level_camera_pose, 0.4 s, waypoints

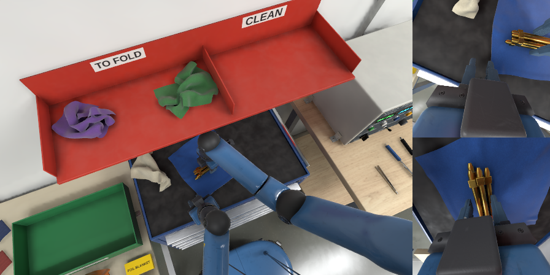R -8 958 345, -1 100 0, -61 0 80, 42. L -62 948 197, -35 82 45, 79 0 61, 26. Base. Camera 991, -2 90 44, 100 2 0
R498739336499600500439500580042 L485737299465582545579500561026 B500500500

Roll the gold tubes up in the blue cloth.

R498739336499600500439500580000
